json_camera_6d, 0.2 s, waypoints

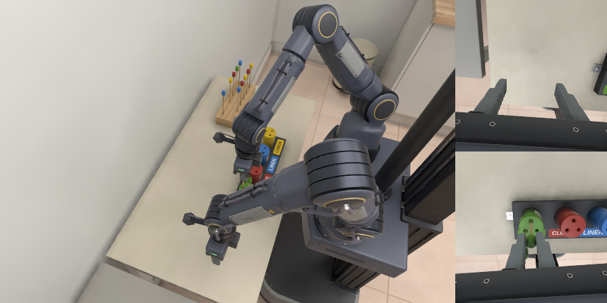R 53 71 995, -1 59 80, 29 -77 57, 14. L -16 273 889, -2 59 80, 35 -75 56, 70. Base. Camera 1023, 2 -60 -80
{"right": {"position": [0.053, 0.071, 0.995], "rotation": [-0.957, -0.239, 0.162, 0.289, -0.768, 0.571], "gripper": 0.014}, "left": {"position": [-0.016, 0.273, 0.889], "rotation": [-0.937, -0.291, 0.192, 0.349, -0.750, 0.563], "gripper": 0.070}, "base": [0.000, 0.000, 0.000]}

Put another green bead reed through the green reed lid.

{"right": {"position": [0.053, 0.072, 0.997], "rotation": [-0.956, -0.244, 0.162, 0.292, -0.765, 0.573], "gripper": 0.025}, "left": {"position": [-0.017, 0.272, 0.889], "rotation": [-0.939, -0.288, 0.190, 0.344, -0.754, 0.560], "gripper": 0.070}, "base": [-0.001, 0.000, -0.001]}
